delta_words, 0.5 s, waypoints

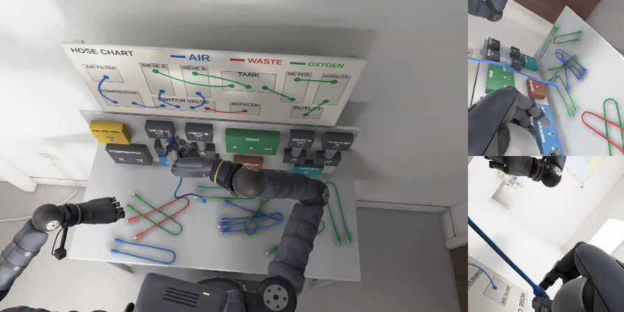R -160 793 404, -51 2 86, -86 0 -51, 2, tips 16 34 124, 16 58 126, 6 45 63, -10 43 56, -22 42 51. L -391 1079 297, 0 93 38, -100 1 -3, 20, tips 15 -22 124, 15 -71 125, 6 -44 74, -10 -40 66, -21 -39 60. Base. Camera 1442, 0 91 42, 100 1 0

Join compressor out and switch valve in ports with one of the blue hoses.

R away 1 close 2t500516495i502484494m500500500r500500500l501500500 L right 129 down 87 away 73 tipnear 29 ccw 13 tipright 8 open 1t500501500i500499500m500500499r500500500l500500500
